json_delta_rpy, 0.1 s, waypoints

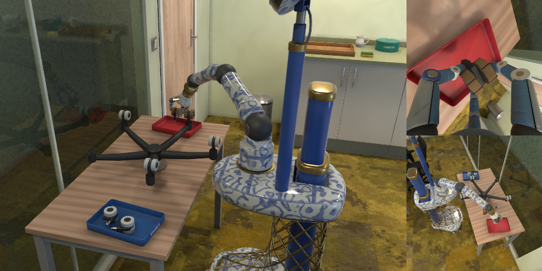R 577 -519 114, 46 -21 -87, 26 -90 35, 44, tips 0 -27 146, 31 18 145, -24 14 145. Base. Camera -90 1414 967, 23 -87 -44, -97 -26 1

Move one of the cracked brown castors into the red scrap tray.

{"arm": {"position": {"x": -13.3, "y": -17.3, "z": -35.7}, "rotation": {"roll": 0.5, "pitch": 0.7, "yaw": 1.9}, "grip": 0.21, "thumb": {"thumb_x": 0.0, "thumb_y": 30.1, "thumb_z": -15.9}, "index": {"index_x": -31.0, "index_y": -20.8, "index_z": -16.0}, "middle": {"middle_x": 32.2, "middle_y": -24.6, "middle_z": -23.0}}, "base": {"forward": 0.3, "left": -0.1, "turn_left": 0.0}}
